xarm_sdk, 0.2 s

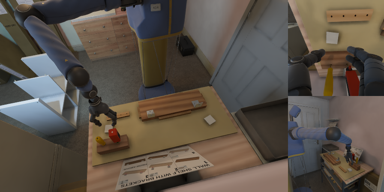R 728 -543 139, 24 1 -97, 12 99 4, 65, tips 0 -45 176, 15 43 178, -15 43 178. Camera 1126 -333 914, -57 7 -82, 22 97 -7
arm.set_servo_cartesian([728.4, -543.4, 139.2, 177.7, 13.5, 172.8])
arm.set_gripper_position(362)
arm.move_thumb(0.0, -44.5, 175.9)
arm.move_index(15.2, 43.0, 177.7)
arm.move_middle(-15.2, 42.8, 177.8)

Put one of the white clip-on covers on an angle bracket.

arm.set_servo_cartesian([723.9, -553.1, 111.9, 178.9, 5.3, 171.2])
arm.set_gripper_position(364)
arm.move_thumb(0.0, -44.3, 175.9)
arm.move_index(15.2, 42.8, 177.8)
arm.move_middle(-15.2, 42.6, 177.8)
